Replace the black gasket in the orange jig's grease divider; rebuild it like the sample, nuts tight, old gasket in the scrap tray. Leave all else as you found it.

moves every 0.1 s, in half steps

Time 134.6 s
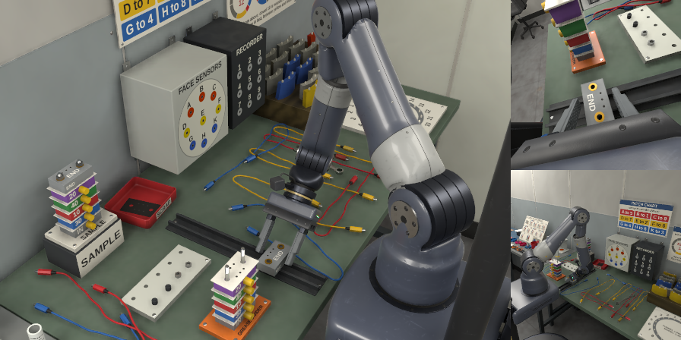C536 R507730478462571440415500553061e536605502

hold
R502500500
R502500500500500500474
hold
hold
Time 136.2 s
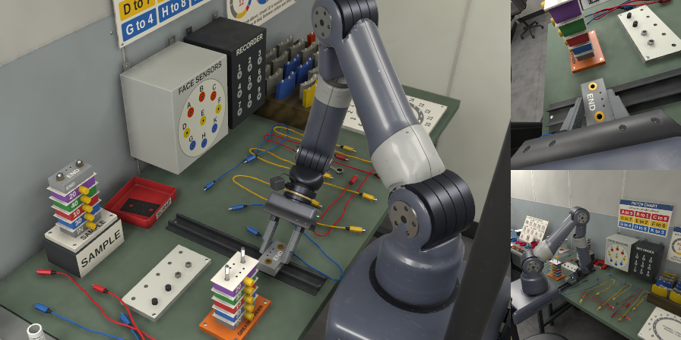C536 R507730478462571440415500553043e536605502

R500478498
R502462498
R502448500
R502440500
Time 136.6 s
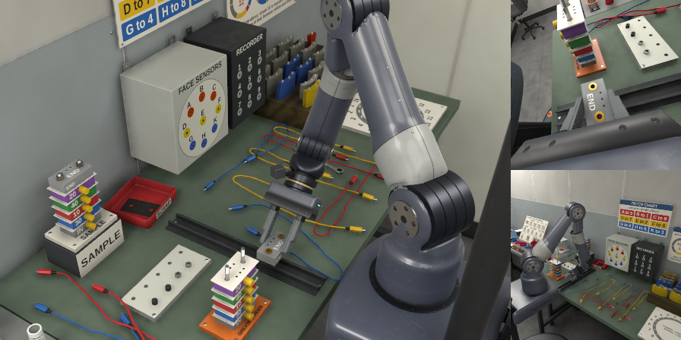C536 R507722478462571440415500553043e539598497

R502436498
R500438498
R500436498
R500438498
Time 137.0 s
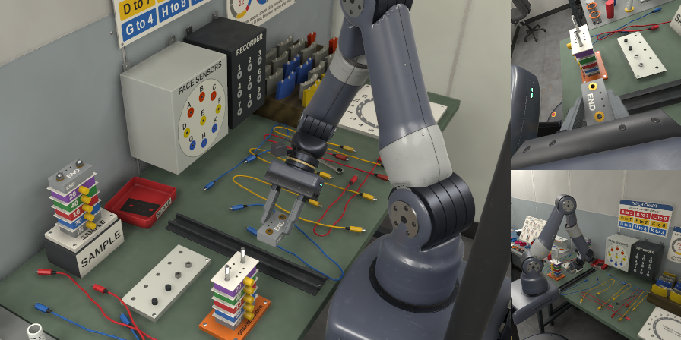C536 R507709478462571440415500553043e546588486

R500438498
R496440491
R491444484
R485450471
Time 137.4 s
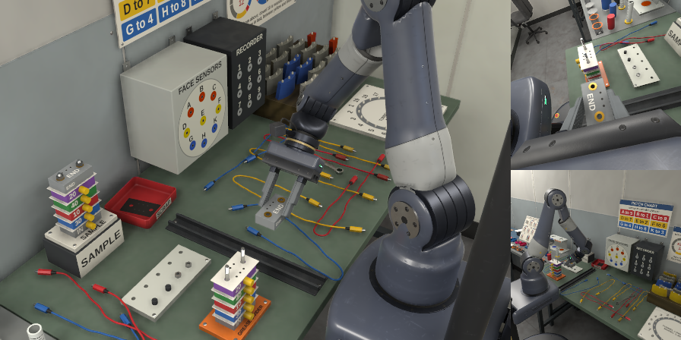C536 R506696476462571440415500553043e551581474

R477458459
R469472445
R463484436
R461492434
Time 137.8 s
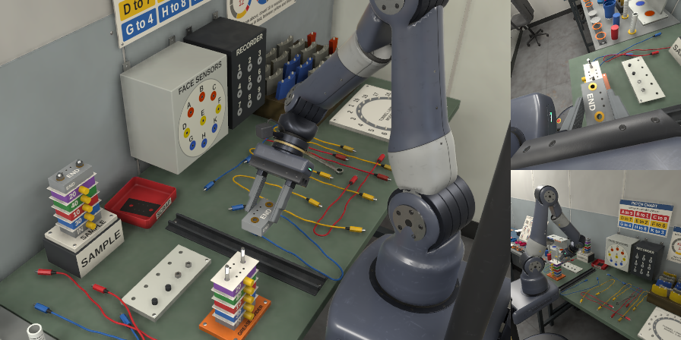C536 R500690464463571440415500553043e553578464

R461496434
R461498434
R463500436
R469502445
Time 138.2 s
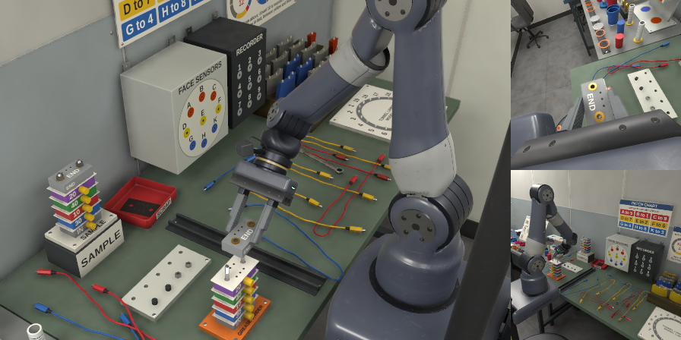C536 R491689450463571440415500553043e551577457

R476504457
R484508475
R494512489
R500508498
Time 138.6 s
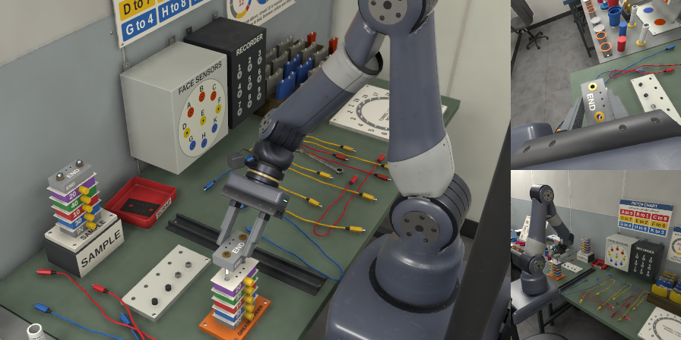C536 R487692443462571440415500553043e548577456

hold
R502500502
hold
hold
hold
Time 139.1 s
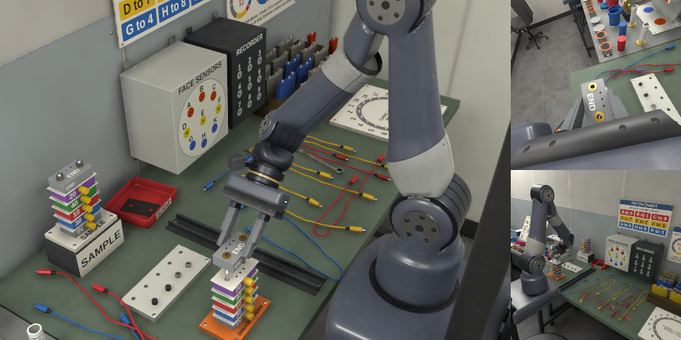C536 R487692443462571440415500553043e547578457

R500502500
R500506500
R502506500
R502506500
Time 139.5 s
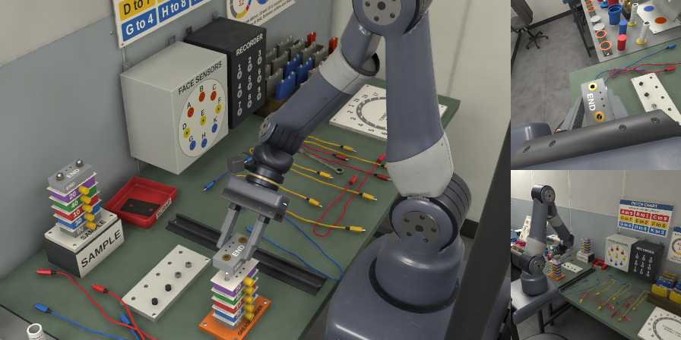C536 R487693443462571440415500553043e546578457

hold
hold
hold
R502506500
R502514500
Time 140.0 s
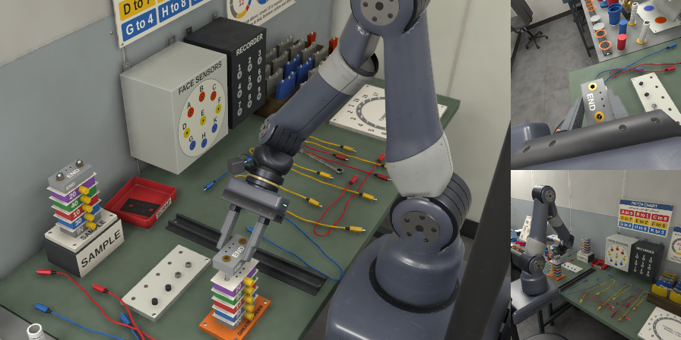C536 R487694443462571440415500553043e545579458

R502518502
R502518502
R502510500
hold
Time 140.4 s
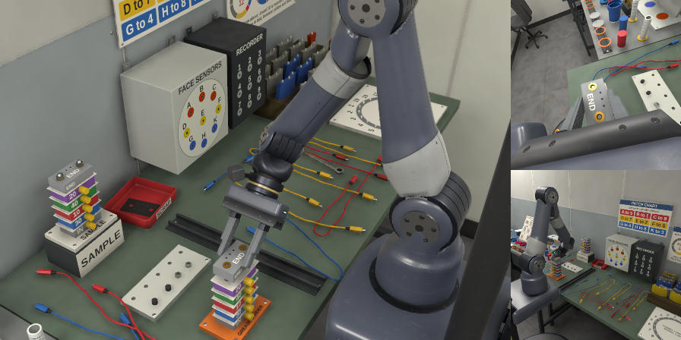C536 R487698443462571440415500553043e541580460

hold
hold
R500502500
R500508500
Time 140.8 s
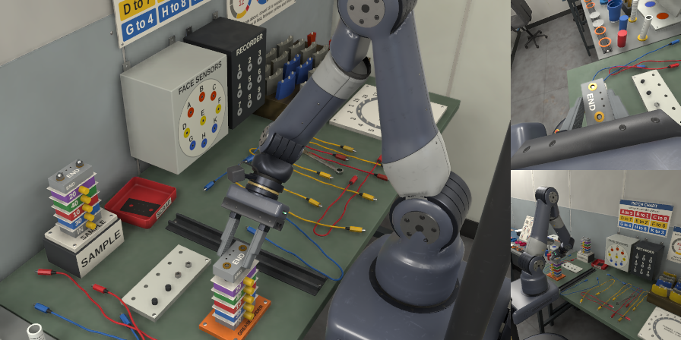C536 R487699443462571440415500553043e541580460

R500512500
R502512500
R502512500
R502510500
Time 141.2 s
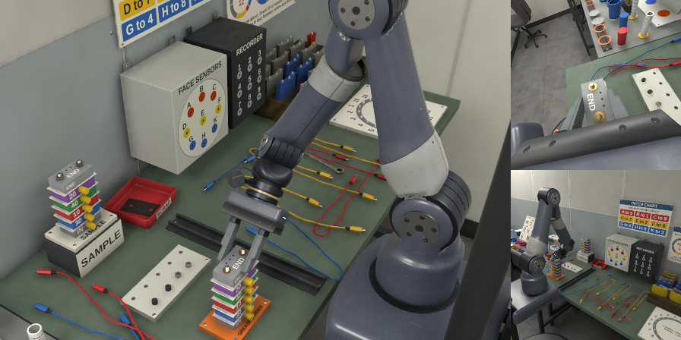C536 R487702443462571440415500553043e538582462

R502506500
hold
hold
R500502500500500500518
hold
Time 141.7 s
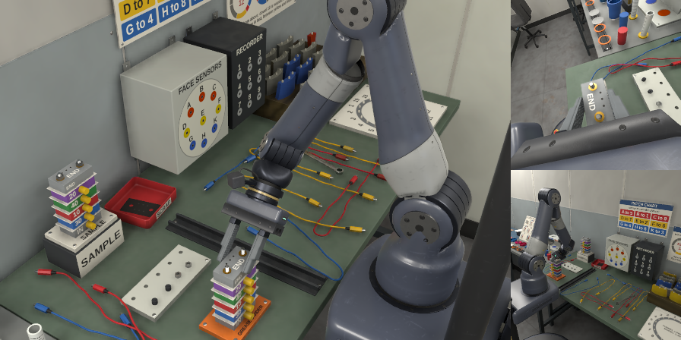C536 R487702443462571440415500553044e537582462

hold
hold
hold
hold
R502486500
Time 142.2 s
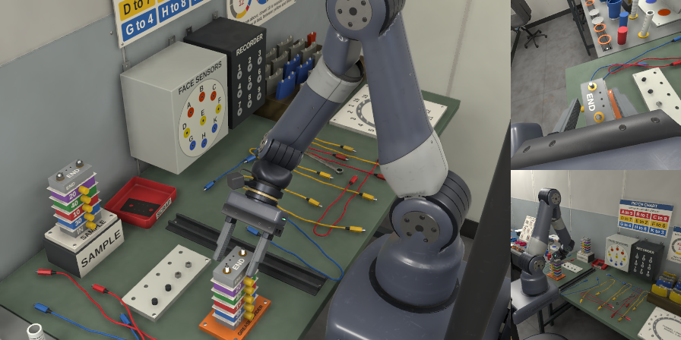C536 R487702443462571440415500553061e537582462

R502470500500498500500
R500454502502492498500
R495446507505482497462
R485464514513454496500
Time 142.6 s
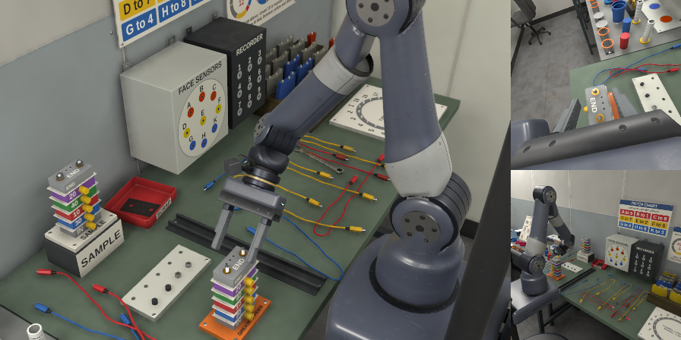C536 R487693444468572439412500547056e545579458

R476488522521428494500
R468500531527412495500
R467502535529406499500
R469502535530404504500
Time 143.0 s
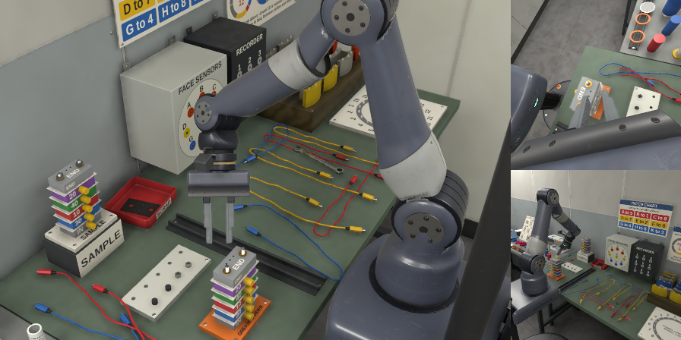C536 R480692450507584446401499487023e533583458

R467502535529402509500
R465502536526402515500
R465502536523404519500
R463502536518402524500
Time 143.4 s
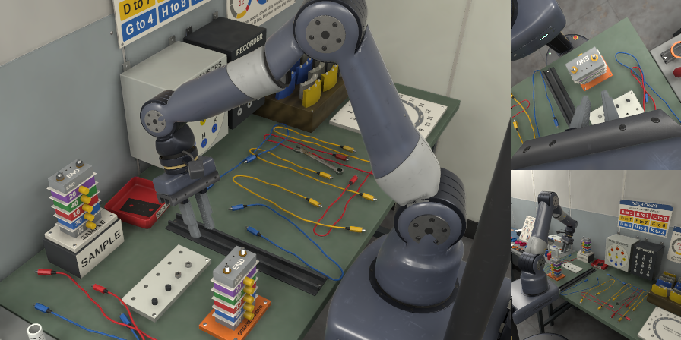C536 R472692457527594478436500423023e524587454

R461504535513404527500
R461510535509404528500
R461518533505404529500
R462540531499406528500
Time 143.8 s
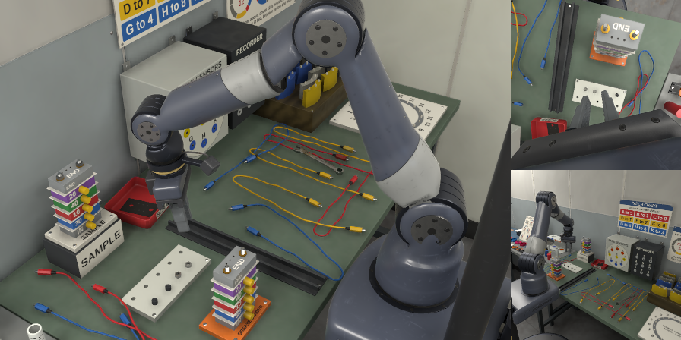C536 R464694464516599499496499400023e523587452

R466562528495414526500
R478586518495444517500
R493602507497476507500
R498602502500494502500
